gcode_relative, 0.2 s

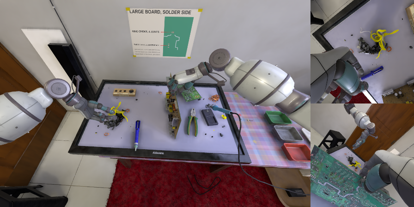R 695 -111 827, 9 26 -96, -7 96 26, 0, tips 22 53 152, 31 69 153, 6 70 153. L 588 239 765, -6 -92 -38, 10 -38 92, 14, tips 22 -34 153, 23 -82 155, 9 -54 93. Base. Head 0 52. Camera 231 0 1315, 62 0 -78, 0 -100 0

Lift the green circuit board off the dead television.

T1 G91 G1 X1.1 Y-26.8 Z1.3 A6.4 B-0.2 C-0.5 S0.0
T2 G91 G1 X5.4 Y-42.4 Z-9.8 A0.2 B0.0 C-0.1 S14.0
